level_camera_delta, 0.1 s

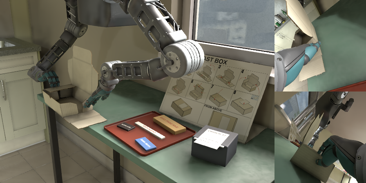R -418 463 1387, 52 57 -64, 37 -82 -43, 18, tips 15 30 125, 21 65 126, 3 63 124, -12 63 121. L -142 497 1135, 9 99 -10, 70 -13 -70, 29, tips 55 -104 74, 26 -143 97, 5 -153 103, -18 -145 97. Base. Camera 1330, 0 33 94, 100 0 0

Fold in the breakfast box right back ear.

R502511499504501501485i500498501m502474486r500500500 L480499498500510500501m499499499r500500500 B500500500
